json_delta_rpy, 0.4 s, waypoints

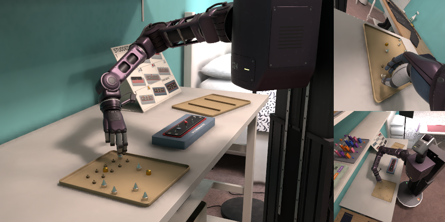R 391 -223 34, 0 -1 -100, 1 100 -1, 20, tips 13 23 105, 20 56 106, 5 56 105, -8 34 55, -18 32 50. Base. Camera 625 892 475, -31 -91 -27, -95 32 0

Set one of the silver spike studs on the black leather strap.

{"arm": {"position": {"x": 0.8, "y": -0.3, "z": -18.3}, "thumb": {"thumb_x": 0.1, "thumb_y": -0.2, "thumb_z": 0.0}, "index": {"index_x": 0.0, "index_y": 0.1, "index_z": 0.0}, "middle": {"middle_x": 0.0, "middle_y": 0.1, "middle_z": 0.0}, "ring": {"ring_x": 0.0, "ring_y": 0.1, "ring_z": 0.0}, "little": {"little_x": 0.2, "little_y": 0.5, "little_z": -0.7}}, "base": {"forward": -0.1, "left": 0.0, "turn_left": 0.0}}
